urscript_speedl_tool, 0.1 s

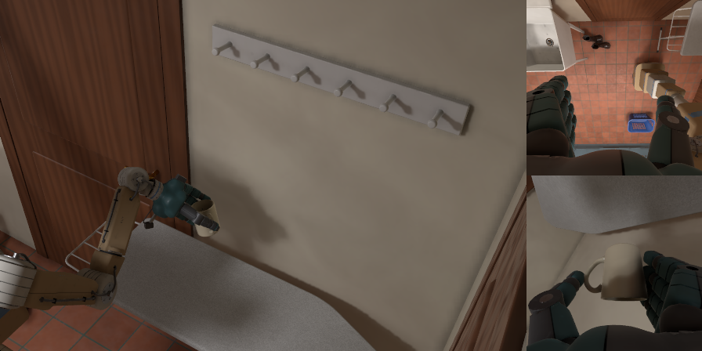R -128 1300 1288, 75 65 10, -41 34 84, 106, tips 0 -69 180, 43 63 184, 14 63 184, -14 63 184, -43 63 184. L -1093 906 1514, 0 100 0, 87 0 -50, 156, tips 0 97 180, 43 -93 183, 14 -93 183, -14 -93 183, -43 -93 183. Camera 2481, 3 66 75, 100 -5 0

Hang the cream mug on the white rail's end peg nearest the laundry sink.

speedl(in_tool([-0.191, -0.042, -0.130, 0.11, -0.25, -0.61]), a=5) # right
rq_move(106) # right
set_thumb([0.000, 0.000, 0.000]) # right
set_index([0.000, 0.000, 0.000]) # right
set_middle([0.000, 0.000, 0.000]) # right
set_ring([0.000, 0.000, 0.000]) # right
set_little([0.000, 0.000, 0.000]) # right
speedl(in_tool([0.000, 0.000, 0.000, 0.00, 0.00, 0.00]), a=5) # left
rq_move(0) # left
set_thumb([0.000, 0.000, 0.000]) # left
set_index([0.000, 0.000, 0.000]) # left
set_middle([0.000, 0.000, 0.000]) # left
set_ring([0.000, 0.000, 0.000]) # left
set_little([0.000, 0.000, 0.000]) # left
